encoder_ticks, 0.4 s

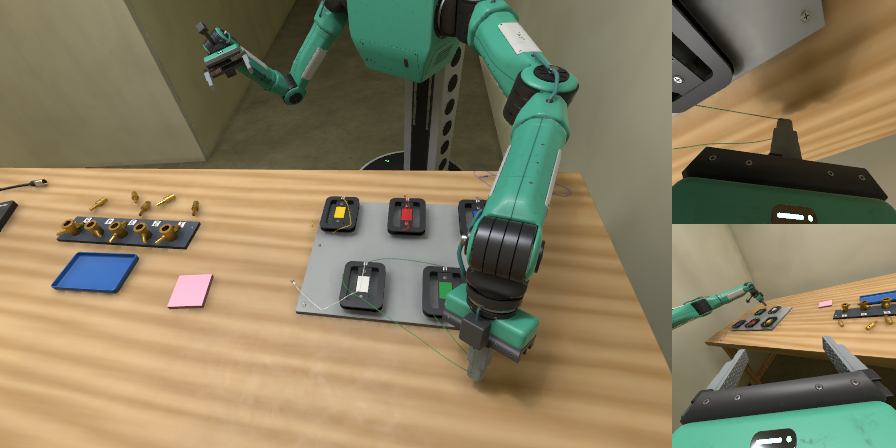R joints 25 28 8 114 -86 78 -26, 574 -232 185, 40 91 -15, 90 -42 -15, 110. L joints 84 48 -80 33 -104 67 -17, 779 696 38, 36 21 -91, 1 97 23, 0. Torso joints 494. Camera 1004 724 586, -40 -55 -74, -71 70 -13
2338,2370,2136,3347,1075,2932,1756,110,3009,2598,1141,2427,867,2806,1855,0,494

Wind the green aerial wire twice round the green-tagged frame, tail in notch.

2338,2370,2136,3348,1075,2932,1757,110,3013,2620,1149,2424,889,2891,1966,0,494
